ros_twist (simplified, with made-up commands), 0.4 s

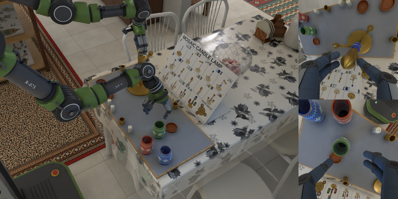R 633 -240 917, 0 1 -100, -56 83 1, 67, tips 0 -42 146, 12 42 147, -12 42 147. L 736 74 1029, -5 -28 -96, 17 94 -28, 38, tips 0 28 145, 12 -27 147, -12 -27 147. Base. Camera 117 -923 1892, 39 57 -72, 84 -54 3

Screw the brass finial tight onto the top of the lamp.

right_twist: {linear: {x: 0.000, y: 0.000, z: 0.000}, angular: {x: 0.00, y: 0.00, z: 0.00}}
right_gripper: {position: 0.067}
right_thumb: {thumb_x: 0.000, thumb_y: 0.000, thumb_z: 0.000}
right_index: {index_x: 0.000, index_y: 0.000, index_z: 0.000}
right_middle: {middle_x: 0.000, middle_y: 0.000, middle_z: 0.000}
left_twist: {linear: {x: -0.004, y: -0.001, z: -0.001}, angular: {x: 0.02, y: 0.01, z: 2.04}}
left_gripper: {position: 0.038}
left_thumb: {thumb_x: 0.000, thumb_y: 0.000, thumb_z: 0.000}
left_index: {index_x: 0.000, index_y: 0.000, index_z: 0.000}
left_middle: {middle_x: 0.000, middle_y: 0.000, middle_z: 0.000}
cmd_vel: {linear: {x: 0.000, y: 0.000}, angular: {z: 0.000}}
